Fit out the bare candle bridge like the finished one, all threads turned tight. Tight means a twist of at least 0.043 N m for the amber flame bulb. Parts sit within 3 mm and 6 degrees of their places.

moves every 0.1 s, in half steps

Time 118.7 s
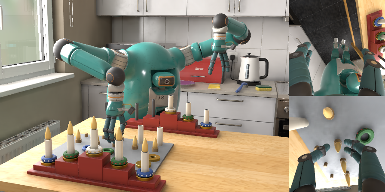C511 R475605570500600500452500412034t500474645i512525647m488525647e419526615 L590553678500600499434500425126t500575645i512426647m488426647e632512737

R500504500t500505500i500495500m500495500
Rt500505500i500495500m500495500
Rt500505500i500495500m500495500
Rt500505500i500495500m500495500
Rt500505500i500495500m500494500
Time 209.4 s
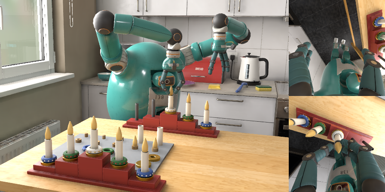C511 R531570631500600501401500483018t500482646i512517647m488517647e461497612 L590554678500600499434500425126t500575645i512426647m488426647e632512737

R499500502501388498500
R498498503500388500500
R496498502498386499500e499516492
R496502502501386498500
R497500500501388498500e496516492
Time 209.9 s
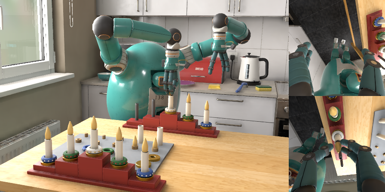C511 R531570632500600500468500405017t500482646i512517647m488517647e460502609 L590553678500600499434500425126t500575645i512426647m488426647e632512737

R498502499500388500500
R497500500500386500500e499516492
R497500500500386500500
R497500498501388498500e498516493
R497500498503388500500
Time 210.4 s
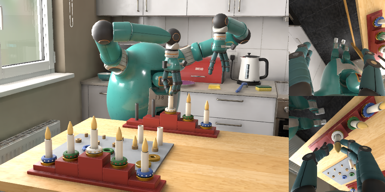C511 R530570632500600500567500426017t500482646i512517647m488517647e460507607 L590554678500600499434500425126t500575645i512426647m488426647e632512737

R497500498500388500500
R500500497500386500500e500516493
R500500497500394500500
R501500498500434500500
hold
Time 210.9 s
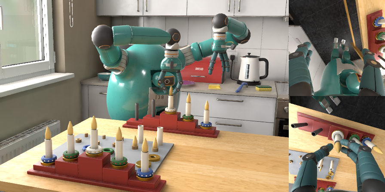C511 R530570631500600500600500500017t500482646i512517647m488517647e460512605 L590554678500600499434500425126t500575645i512426647m488426647e632512737

hold
hold
R500500500500504500500t500506500i500495500m500495500
R500500500500508500500m500494500
R500500500500516500500t500507500i500494500m500494500
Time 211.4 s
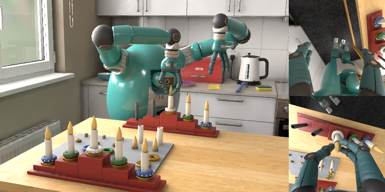C511 R530570631500600500600500497011t500486646i512515647m488514647e460512605 L590553678500600499434500425126t500575645i512426647m488426647e632512737

R499500502500530500500t500502499i500500499m500494499
R499500502500562500500t500504498i500497499m500497499e498486506
R500500503500594500500t500508496i500494497m500496497
R502500504500608500500m500496498e498480509
R502500504500610500500i500493498
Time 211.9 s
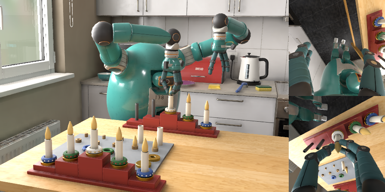C511 R530570632500600500570500428008t500487646i512513647m488512647e460508606 L590553678501600499434500425126t500575645i512426647m488426647e632512737

R503498502499612502500t500508497m500495498
R504500501499612502500t500509497i500493498m500494498e506480509
R504500501500612500500t500509496i500492497
R503498500500610500500
R504498498500610500500e502480511
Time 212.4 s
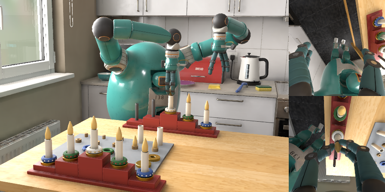C511 R531570632500600500472500404007t500488646i512513647m488511646e460504608 L590553678500600499434500425126t500575645i512426647m488426647e632512737

R504500498499612502500
R504500498499612502500
R504498498499610502500e500480510
R502498497500610500500
R502500497498612499500
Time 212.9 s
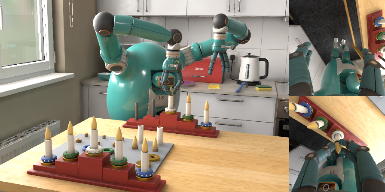C511 R531570632500600501406500467007t500488645i512513647m488511647e461499611 L590554678500600500434500425126t500575645i512426647m488426647e632512737

R501500496499612502500e499476514
R501498496499610502500
R500498497499610502500
R500500497500610500500
R498500496500610500500e501478516
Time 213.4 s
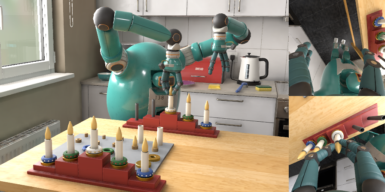C511 R531570631500600500432500573007t500488645i512513647m488511647e460494614 L590553678500600499434500425126t500575645i512426647m488426647e632512737

R497498498499612502500
R497500500499612502500
R497500500502610501500e503478520
R497500500500610500500
R496500502499604502500
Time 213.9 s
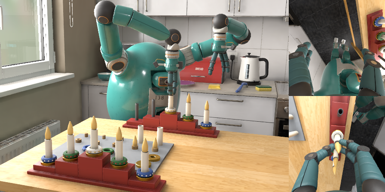C511 R530570630500600500520500598007t500488645i512513647m488511647e461487620 L590554678500600500434500425126t500575645i512426647m488426647e632512737

R499498502499564502500
R499500502500522500500
hold
hold
R500498500500494500500t500507498i500494498m500495498
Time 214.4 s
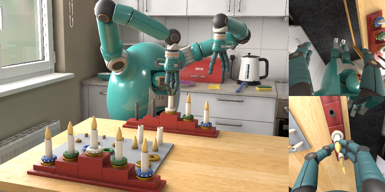C511 R530570630501600500546500589007t500488645i512513647m488511647e461485621 L590553678500600499434500425126t500575645i512426647m488426647e632512737

R500498500500482500500t500502499i500498499m500498499
R502500501500444500500t500499500i500501500m500501500
R503500500500406500500t500498500i500502500m500502500e500520483
R503500500500390500500t500497500i500504500m500504500
R502500501500388500500m500504500e498520483
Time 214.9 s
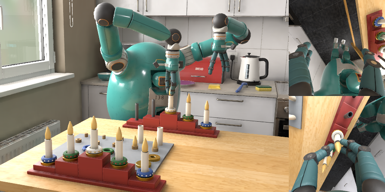C511 R531570630500600500487500599012t500485646i512516647m488513647e461489618 L590553678500600499434500425126t500575645i512426647m488426647e632512737

R502500501503388500500t500498500
R502500501501386498500t500498500m500503500
R502500501501386498500i500499500e500518487
R500500503500386500500i500499500m500501500
R502500504500388500500
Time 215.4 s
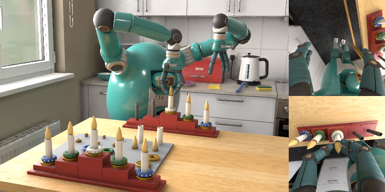C511 R531570631500600500403500525017t500482646i512517647m488517647e461495613 L590554678500600499434500425126t500575645i512426647m488426647e632512737

R500500503501388498500e500520487
R499500502501386498500
R499500502501386498500
R499500502500388500500e500516490
R499500502501388498500
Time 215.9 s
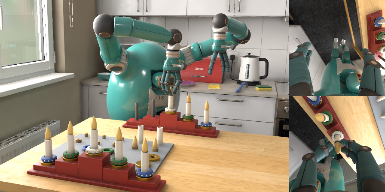C511 R531570632500600500432500427017t500482646i512517647m488517647e461501610 L590553678501600499434500425126t500575645i512426647m488426647e632512737

R498500503501386498500e496514492
R497502500501388498500
R497500500498388499500
R496500499500386500500e496514492
R496500499500386500500
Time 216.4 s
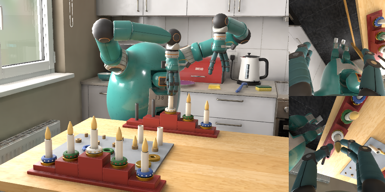C511 R530570632500600500532500405017t500482646i512517647m488517647e460505607 L590554678500600499434500425126t500575645i512426647m488426647e632512737

R498498499501388498500
R498500499501388498500e499520492
R498500496500386500500
R500500497500386500500e499512494
R500502497500394500500
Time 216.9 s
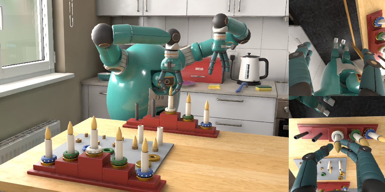C511 R530570631500600500598500482017t500482646i512517647m488517647e460510605 L590553678500600499434500425126t500575645i512426647m488426647e632512737

R500500497500436500500
R500500500500478500500
hold
hold
R500500500500504500500t500505500i500495500m500496500
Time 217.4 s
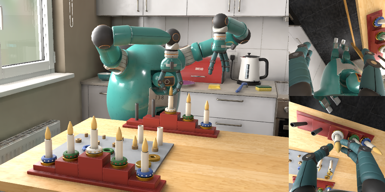C511 R530570631500600499600500501017t500482646i512517647m488517647e460512605 L590553678500600499434500425126t500575645i512426647m488426647e632512737

R500500500500510500500t500506500m500495500
R500500500500518500500t500506500i500494500m500495500
R500500500500530500500t500506500i500500499m500495500
R499500502500560500500t500502499i500498499m500499500
R500500503500592500500t500506497i500494498m500496498e501482508
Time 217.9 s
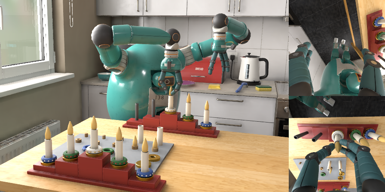C511 R530570631500600500593500464009t500487646i512515647m488513647e460511605 L590553678500600499434500425126t500575645i512426647m488426647e632512737

R503500502500606500500t500510495i500490497m500493497
R503500502500610500500
R503500502500610500500t500511495i500491496m500493497e503480510
R503500502500610500500t500512494i500490496m500493497
R504500501500610500500t500513494
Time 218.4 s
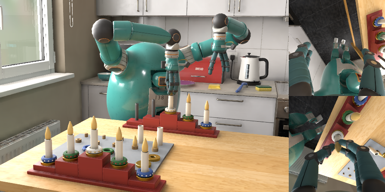C511 R530570632500600500526500404007t500488646i512513647m488511646e460506607 L590553678500600499434500425126t500575645i512426647m488426647e632512737

R503500500499608502500m500493497e503480510
R504500498499608502500t500512495
R504500498500610500500
R502500497500610500500e500482510
R502500497500610500500
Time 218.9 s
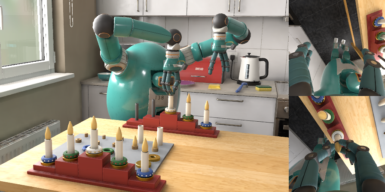C511 R531570632500600500430500428007t500488645i512512647m488511646e461501610 L590553678500600499434500425126t500575645i512426647m488426647e632512737

R502500497499610502500
R502500497500610500500e500480513
R501500496500610500500
R501500496499608502500
R500500497499608502500e503480512
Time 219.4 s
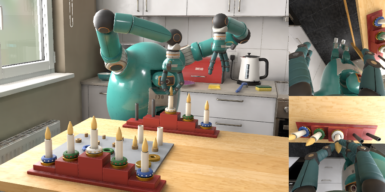C511 R531570631500600500403500524007t500488645i512513647m488511646e461496613 L590553678500600499434500425126t500575645i512426647m488426647e631512737

R498500496500610500500
R497500498500610500500e499478514
R497500498499608502500
R498500499499598502500
R498500499500586500500
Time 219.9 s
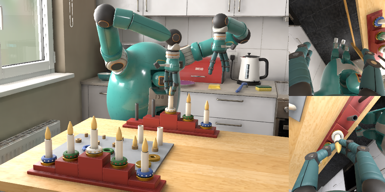C511 R531571630500600500476500597007t500488645i512513647m488511646e461491616 L590554678500600499434500425126t500575645i512426647m488426647e631512737

R497500500500576500500t500510496i500491497m500494498e498480516
R497500500500568500500t500508496i500493497m500495498
R499500502500556500500
R499500502500548500500t500510496i500492497m500494498
R500500500500538500500t500511495i500492497m500492497
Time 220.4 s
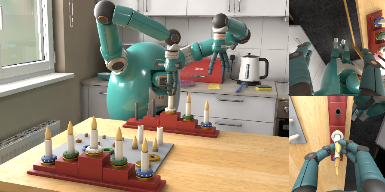C511 R530571630501600500531500595007t500488645i512511646m488512646e461487620 L590553678500600499434500425126t500575645i512426647m488426647e632512737

R500500500500528500500t500512495i500492497m500491497
R502498501500516500500t500512495
hold
Rm500490496
hold
Rt500509496i500495498m500493497 Lt500496500i500504500m500504500
Rt500503499i500498499m500498499 Lt500488500i500512500m500512500
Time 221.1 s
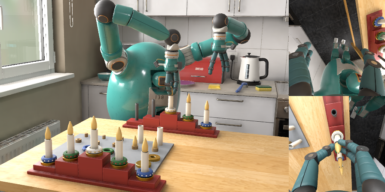C511 R530571630501600500540500592006t500488645i512510646m488512646e461486620 L590553678500600499434500425126t500574646i512427647m488427647e632512737

R502492501t500499500i500501500m500501500 L500500500502500501500t500488500i500512500m500512500
R502478501t500498500i500502500m500502500 Lt500490500i500511500m500511500
R500460500t500497500i500503500m500503500 Lt500493500i500511500m500511500
R493442502500502503500t500496500i500504500m500504500 Lt500494500i500511500m500511500
R481432508t500489500i500512500m500511500 Lt500494500i500511500m500511500
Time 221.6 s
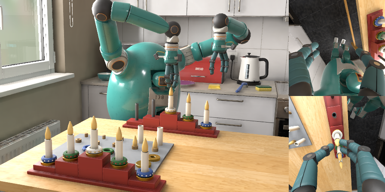C511 R529560631500600500541500591015t500483646i512515646m488516647e458484622 L590553678500600500434500425094t500558646i512447647m488447647e632512737

R464442518500504500500e453498510 Lt500494500i500511500m500511500
R449460524500508500500e443510502 L500500500t500493500i500511500m500511500
R450480523t500497500e451516498 Lt500492500i500511500m500511500
R462494517500504500500e466518495 Lt500491500i500505500m500505500
R480500510t500499500e482514494 Lt500491500i500505500m500505500
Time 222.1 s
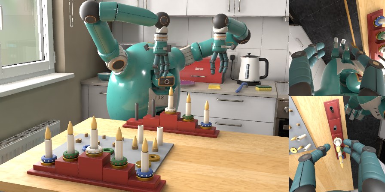C511 R518553636501600500545500589033t500475646i512524646m488525647e445487623 L590553678500600500434500425069t500547646i512460647m488460647e632512737

Lt500491500
R500502500500502503500 Lt500503500i500501500m500501500
Lt500493499i500509499m500509499
Lt500497500i500501500m500501500
hold
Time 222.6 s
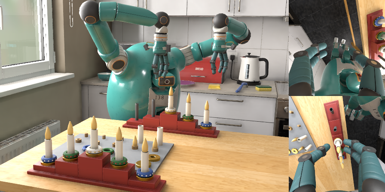C511 R518553637499600500546500589034t500474646i512524646m488525647e445487622 L590553678500600500434500425057t500539646i512465647m488465647e632512737

Lt500498500
Li500498500m500498500 B500501497
B500503493
B500505487
B501507482
B501509476
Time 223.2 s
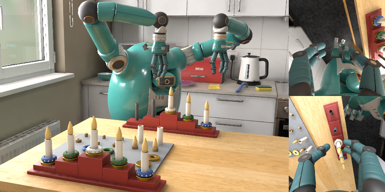C511 R516553637500600500549500587034t500474646i512524646m488525647e443487626 L590553676500600500431500427058t500538646i512463647m488463647e634512733

B501511471
B501513466
B502514462
B502516457
B502518452
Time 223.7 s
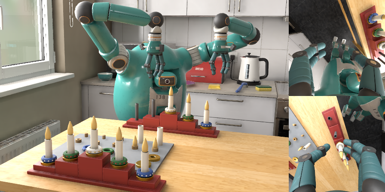C511 R511553640500600500561500579034t500474646i512524646m488525647e437487639 L589553668500600500422500437058t500538646i512463647m488463647e640512719

B503520448
B503521444
B503522440
B503524436
B503525433
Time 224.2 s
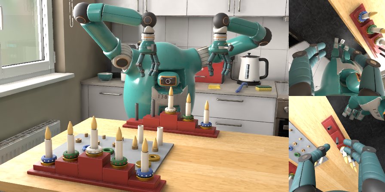C511 R503553647500600500577500564034t500474646i512524646m488525647e431487662 L586553657500600500410500456058t500538646i512463647m488463647e647512695

B504526430
B504527427
B504528424
B504529422
B505530420
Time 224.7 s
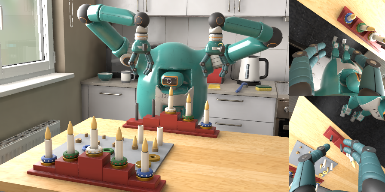C511 R496553657500600500592500540034t500474646i512524646m488525647e431487692 L578553644500600500401500483058t500538646i512463647m488463647e647512663

B505531418
B505531417
B505531416
B505531416
B505531416
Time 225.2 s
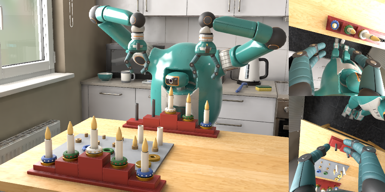C511 R492553671500600500600500509034t500474646i512524646m488525647e441487724 L565553632500600500401500515058t500538646i512463647m488463647e637512628

B505531416
B505532415
B504531416
B504531417
B505530419
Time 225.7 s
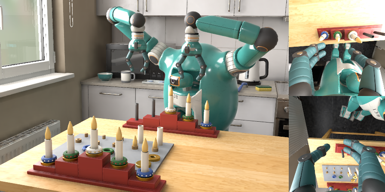C511 R492553685500600500597500476034t500474646i512524646m488525647e461487753 L549553625500600500411500546058t500538646i512463647m488463647e616512599

B505529421
B504529423
B504528425
B504527428
B504526431
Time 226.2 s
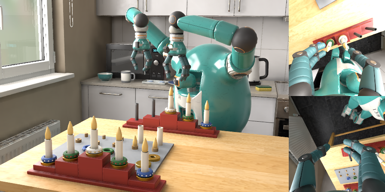C511 R496553698500600500586500449034t500474646i512524646m488525647e486487771 L533553623500600500428500570058t500538646i512463647m488463647e590512578

B503525434
B503523438
B503522441
B503520445
B502519449
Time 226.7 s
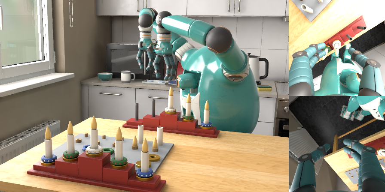C511 R502553706500600500572500430034t500474646i512524646m488525647e509487780 L520553625500600500447500585058t500538646i512463647m488463647e565512568

B502517454
B502515459
B501514464
B501512468
B501510473
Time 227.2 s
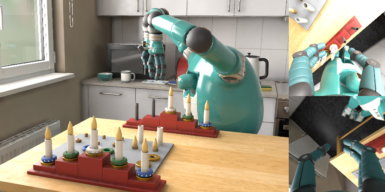C511 R506553711500600500561500421034t500474646i512524646m488525647e525487783 L513554628500600500459500591058t500538646i512463647m488463647e548512565

B501508478
B501506484
B500504489
B500502494
hold
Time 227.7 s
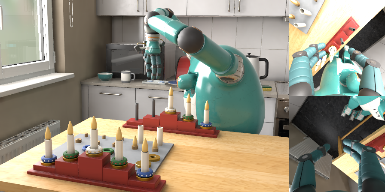C511 R508553713500600501555500417034t500474646i512524646m488525647e531487783 L510554630500600500466500594058t500538646i512463647m488463647e541512565

hold
hold
L498500479500498500500
L496500455498496499500
L494500425498494499500
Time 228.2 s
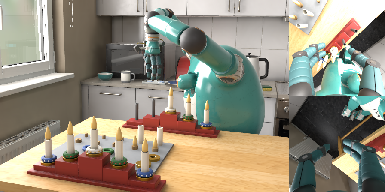C511 R508553713500600500556500417034t500474646i512524646m488525647e531487783 L509553625501600499464501593058t500538646i512463647m488463647e544513562

L492500401497494500500
L491502383499492502500
L490506377500492500500
L489508374500492500500e571510466
L489510374500492500500e569506472
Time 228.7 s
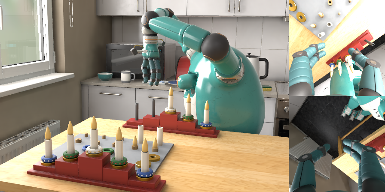C511 R508553713500600500555500417034t500474646i512524646m488525647e531487783 L507555594501600499458501591058t500538646i512463647m488463647e563517550

L491514376499490502500
L490522377498490499500
L490522377497492500500
L491532378497492500500
L491540383499492502500
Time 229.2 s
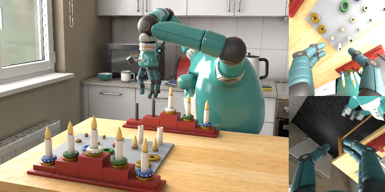C511 R508553713500600500555500417034t500474646i512524646m488525647e531487783 L504561560501600499450501587058t500538646i512463647m488463647e575520546

L488548386499492502500
L491558393498492499500
L492568401498492499500
L493580417499494502500
L492590434499496502500
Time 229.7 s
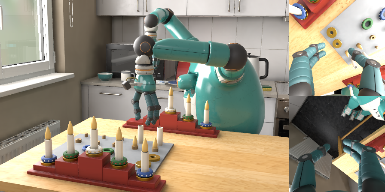C511 R508553713500600500555500417034t500474646i512524646m488525647e531487783 L502578531501600500444501583058t500538646i512463647m488463647e574526545

L494594455e491520498
L496592472499498502500
L498572486499498502500
L499550494
L498524499
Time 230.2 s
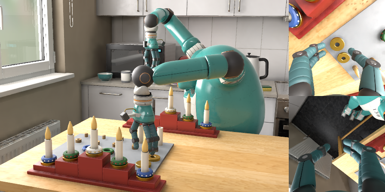C511 R508553713500600501555500417034t500474646i512524646m488525647e531487783 L502599524501600499443501582058t500538646i512463647m488463647e572531544

hold
hold
hold
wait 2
L503504502
L506512505
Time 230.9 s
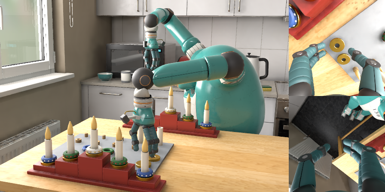C511 R508553713500600501555500417034t500474646i512524646m488525647e531487783 L502600524501600499443501582058t500538646i512463647m488463647e572531544

L505524504
L502536501
L499540502
L500538500
L500528500
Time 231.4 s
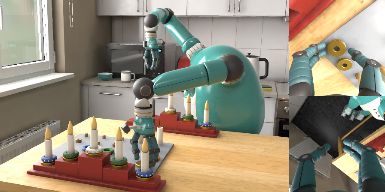C511 R508553713500600501555500417034t500474646i512524646m488525647e531487783 L502609525501600499443501582058t500538646i512463647m488463647e572534543

L500518500
L500514500
hold
hold
hold
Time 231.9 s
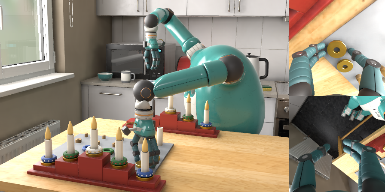C511 R509553713500600500555500417034t500474646i512524646m488525647e531487783 L502610525501600499443501582058t500538645i512462647m488462646e572535544

Lt500496500i500504500m500504500
Lt500488500i500512500m500512500
hold
Lt500488500i500512500m500512500
Lt500498500i500501500m500501500
Lt500495498i500503499m500501499
Lt500494498
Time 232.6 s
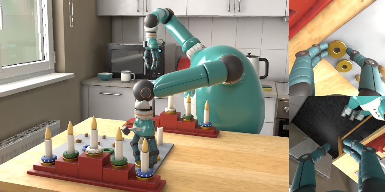C511 R509553713500600500555500417034t500474646i512524646m488525647e531487783 L502610525500600499443501582046t500533645i512470646m488470646e572535544

Lt500492498i500505499m500503499
L504510498t500492499m500503500
hold
L502508497
L502506497
L504504498
L504502498
L501498498
L501492498
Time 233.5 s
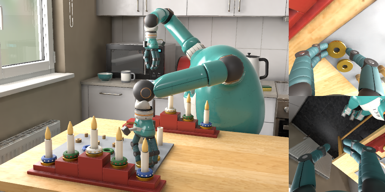C511 R508553713500600501555500417034t500474646i512524646m488525647e531487783 L502610525501600499443501582045t500531645i512470646m488469646e572534543

L500482500
L500468503
L501456508500502500500
L502438524502504501500
L505426544502508501500
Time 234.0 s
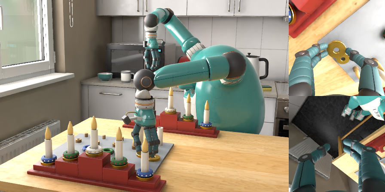C511 R508553713500600501555500417034t500474646i512524646m488525647e531487783 L502599527500600499444501583044t500531645i512469646m488469646e574531544

L507428570501514498500t500494499m500505499
L508434589501518498500
L509446604500520500500t500496500i500504500m500504500
L511456616500522500500t500496500i500504500m500504500
L508472596501520498500t500499501i500503501m500503501
